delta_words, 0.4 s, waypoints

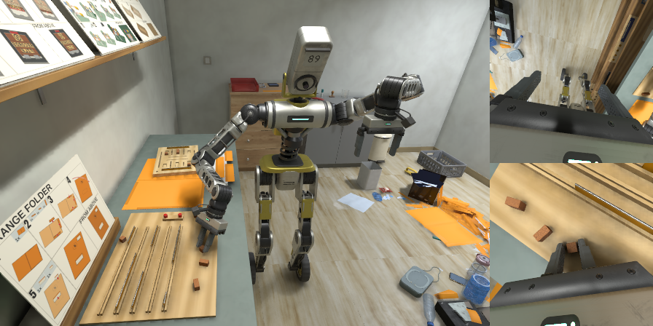R -141 732 701, -33 87 -38, -76 0 65, 27. L 434 377 779, 0 100 0, -100 0 -8, 110. Base. Camera 1603, 1 48 88, 100 -2 0

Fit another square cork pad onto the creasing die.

R right 0 close 27 L right 0
